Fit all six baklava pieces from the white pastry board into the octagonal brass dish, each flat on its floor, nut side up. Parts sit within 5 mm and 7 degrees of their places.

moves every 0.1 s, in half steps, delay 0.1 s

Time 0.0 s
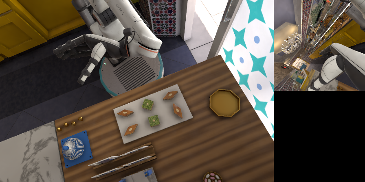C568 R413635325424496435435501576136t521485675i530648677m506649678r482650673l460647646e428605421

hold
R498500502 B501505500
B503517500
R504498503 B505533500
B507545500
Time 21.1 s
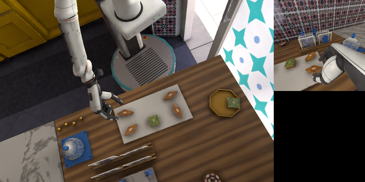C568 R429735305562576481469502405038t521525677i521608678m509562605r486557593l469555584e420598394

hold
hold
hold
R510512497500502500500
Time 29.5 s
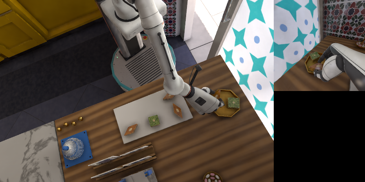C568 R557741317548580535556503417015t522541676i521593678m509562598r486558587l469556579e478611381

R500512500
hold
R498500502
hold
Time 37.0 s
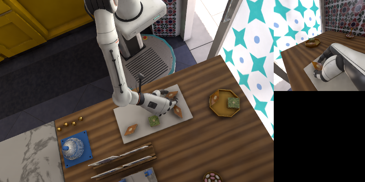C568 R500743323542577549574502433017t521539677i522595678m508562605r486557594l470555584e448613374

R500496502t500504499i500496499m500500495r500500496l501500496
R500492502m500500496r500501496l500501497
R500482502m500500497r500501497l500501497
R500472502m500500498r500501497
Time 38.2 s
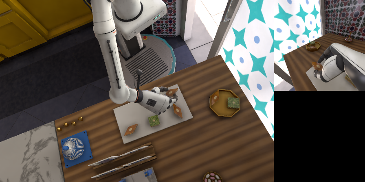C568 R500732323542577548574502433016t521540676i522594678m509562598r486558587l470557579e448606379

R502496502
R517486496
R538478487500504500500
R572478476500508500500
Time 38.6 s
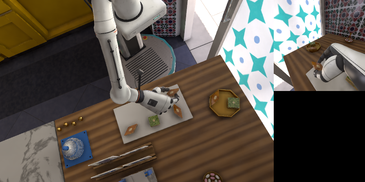C568 R503730322542577548574502433016t521540676i522593678m509562597r486558587l470557579e448605379

R598484468500508500500
R610490463500510500500
R611492461498512500500
R608494465498512500500
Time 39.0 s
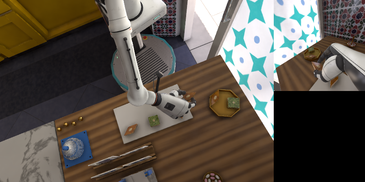C568 R527727313545576546569503428016t521540676i522593678m509562597r486558587l470557579e461607378

R610494463498514498500
R611498461498514498500
R609500461496512499500
R611504461496512499500
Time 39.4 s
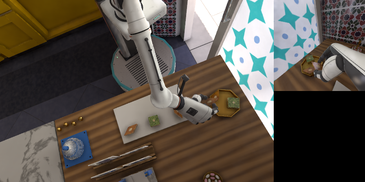C568 R549727305549576543563503423016t521540676i522593678m509562597r486558587l470557579e469612377

R604510465498512500500
R578522475498512498500
R547530485
R519524493
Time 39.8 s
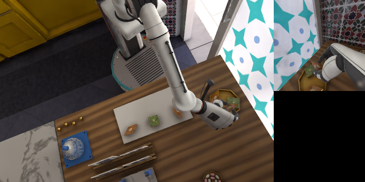C568 R569731299551576540558503419016t521540676i522593678m509562597r486558587l470557579e480621375

R505514497
hold
R498502500498502500500
hold
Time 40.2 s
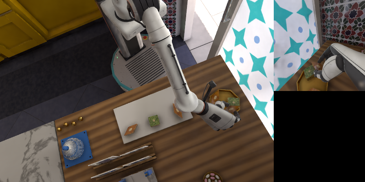C568 R570734297552576538557502418016t521540676i522593678m509562597r486558587l470557579e482624374

hold
hold
R498496502
R500498502498500502500
R502502500497500504500
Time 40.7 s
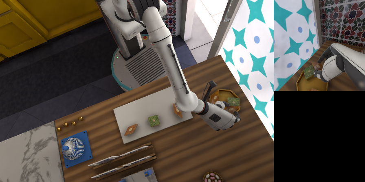C568 R570735297552577537557502418016t521540676i522593678m509562597r486558587l470557579e482624374

R502504500497500504500
R502506500
R500512502498500502500
R500520502
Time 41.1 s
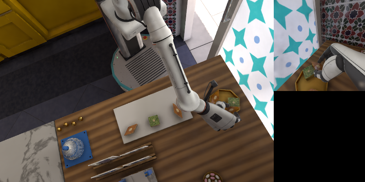C568 R571736297550578536557502418016t521540676i522593678m509562597r486558587l470557579e483624374

R500526502
R500528502
R498520500
R498508500
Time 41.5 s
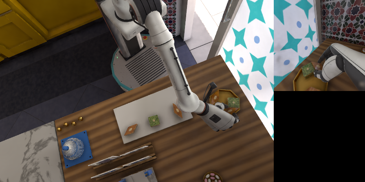C568 R571742297550579536557502418016t521540676i522593678m509562597r486558587l470557579e484628373

R498500502
hold
hold
R500498500
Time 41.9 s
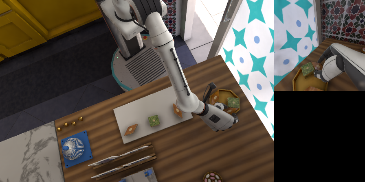C568 R571743297550579536557502418016t521540676i522593678m509562597r486558587l470557579e484629372

hold
R500500502500500502500t501501500i500499500
R504502501497500506500t499500500i500500501
R504502501495500505500t500499500i500501500
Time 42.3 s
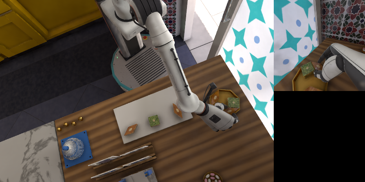C568 R571744297549580536557502418016t521540676i522594678m509562597r486558587l470557579e484629372

R502502502t500498500i500502500
R498502502t500497500i500502499
Rt500497500i500503500
Rt500492500i499508500m500500503r500500503l500499502
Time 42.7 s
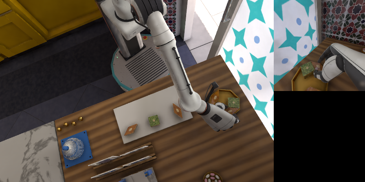C568 R572745297547581534557502418020t521537676i522596678m509562597r486558587l470557579e485629373

Rm500499504
Rt500494500m500499505l500500502
Ri500502500m500500503r499500503l500500502
Rm500500503l500500502
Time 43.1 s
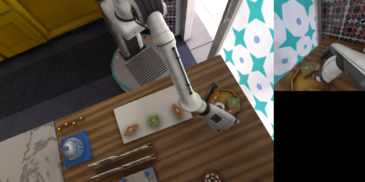C568 R572745297547581534557502418031t521530676i521603678m509561602r486558590l469556581e485629373

Rt501499500m500501503r500500503l500500502
Rl501500502
hold
Rl501499501
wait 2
R493474503498502500500t500494500i500506500
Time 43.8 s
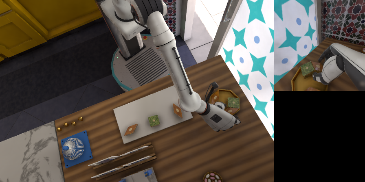C568 R572745297547581534557502418033t522529676i522604678m509562605r486558593l470555584e485629373

R485452506498508500500t500493500
R459442504500522500500i500505500
R434450507502534498500r500500501
R424462507502540498500
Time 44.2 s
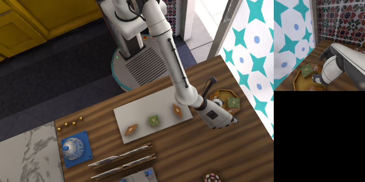C568 R566735297552581528546501411042t521522676i522610678m509562605r486558593l470555584e482619377

R426478509502540498500
R432490510502536500500
R436494509502534500500
R442494508500530500500
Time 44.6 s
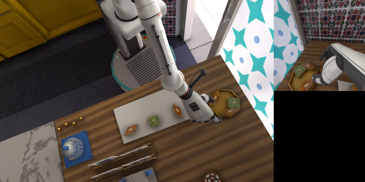C568 R548730298559580510515501401043t522522676i522611678m509562605r486557594l470555584e475602387

R446496508500528500500
R446498508502528500500
R449498507500528498500
R449496507500530498500
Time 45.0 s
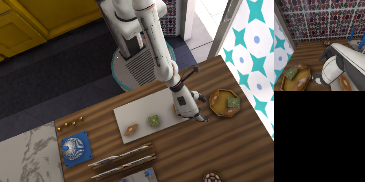C568 R536729299561579497493501400043t522522676i522611678m509562605r486557594l470555584e472597392

R447498506500530500500
R445498506500532500500
R445500506500532500500
R443498506500534500500
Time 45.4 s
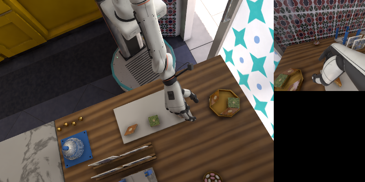C568 R526729300560579484472502404043t522522676i522611678m509562605r486557594l470555584e471594395

R438500507500536500500
R436500507498538500500
R434500507498540500500
R430500506498542502500
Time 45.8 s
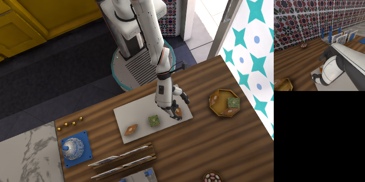C568 R512729300554578469448502415043t522522676i522611678m509562605r486557594l470555584e471591398

R424502507500546502500
R420504509500548500500
R418504506498550500500
R415506504498554502500
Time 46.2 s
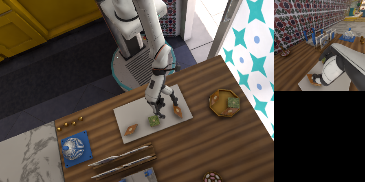C568 R492729301539577450419502441043t522522676i522611678m509562605r486557594l470555584e471590401

R413510502498556502500
R426518493498548500500
R450524485498536500500
R472520484500522502500
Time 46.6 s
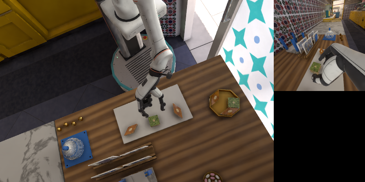C568 R476732299520576439404502472043t522522676i522611678m509562605r486557594l470555584e473594396

R488512488500510502500
R497506495500504502500
hold
R500498500
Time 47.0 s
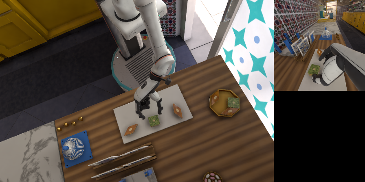C568 R474734298516577438403501476043t522522676i522611678m509562605r486557594l470555584e475596394

hold
hold
hold
R503514492
R507528483500502500500
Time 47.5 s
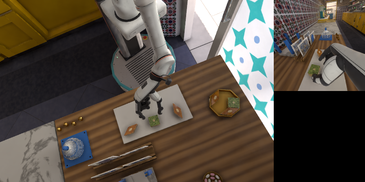C568 R474734297516577438403501476043t522522676i522611678m509562605r486557594l470555584e475596394

R507534477
R507528479
R504522484
R501512490
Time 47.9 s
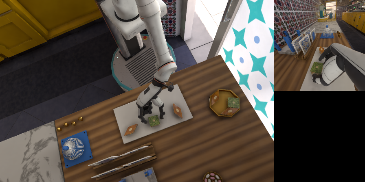C568 R476742292515577438403501477043t522522676i522611678m509562605r486557594l470555584e477602388

R501504496
hold
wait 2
Rt500507500i500494500
Rt500512500i500489500
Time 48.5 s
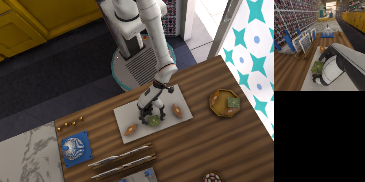C568 R476743291516577438403501477042t522522676i522610678m509562605r486557594l470555584e478604386

Rt500512500i500488500
Rt500502500i500498500r500500499
Rt500501500i500497499m500500496r500500496l500501497
Rm500499495l501500496
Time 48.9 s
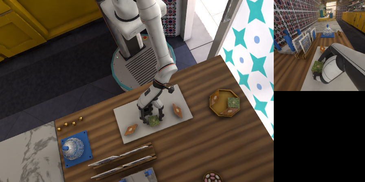C568 R476743291516577438403501477031t522530677i522603678m509562605r486557594l470555584e478604386

Rt500505499i500494499m500500495r500500496l501501496
R498496502t500506499i500496499m500500495r500500496l501501497
R498488502r499501496l500501497
R500476502m500501497
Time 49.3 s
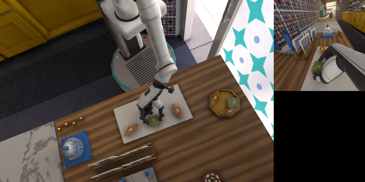C568 R476743291516577438403501477029t521531676i521601678m509562599r486557589l470556580e478604386

R500466502r499501498
R498458502i501496500r500501498
R498460502
R500468502
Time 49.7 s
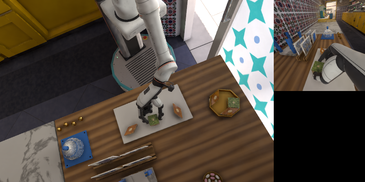C568 R476735291516577438403501477029t521532676i522601678m509563596r486558585l470557578e475598391

R500482502
hold
hold
R516486504498498498500
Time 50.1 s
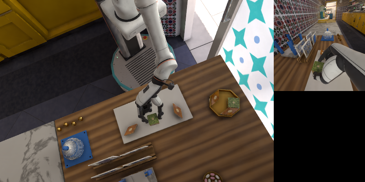C568 R476732291516577438403501477028t521532676i522601678m509563596r486559585l470557578e475597392

R537474507498496498500
R571476514500492500500
R599484516500486502500
R611490518500484500500
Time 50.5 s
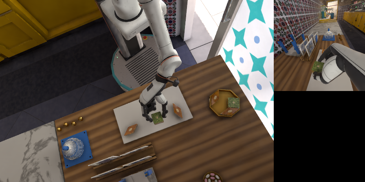C568 R485729293518576438404502474028t521532676i522601678m509563596r486559585l470557578e477595396

R615492519500484500500
R612494520500484500500
R613494518500484498500
R613496518500484498500
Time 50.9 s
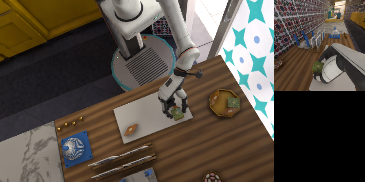C568 R513727297525577441408501462028t521533676i522601678m509563596r486559585l470557577e489598401

R609498518500484498500
R613500518500482498500
R611502518500482500500
R611506518500484500500
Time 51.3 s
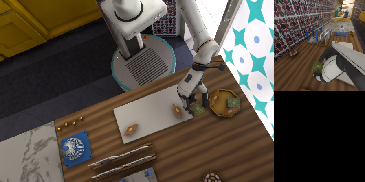C568 R538727301532577444413501451027t521533676i522601678m509563596r486559585l470557577e498602403

R605510517500486498500
R577520513500488498500
R549528509500490498500
R520522503
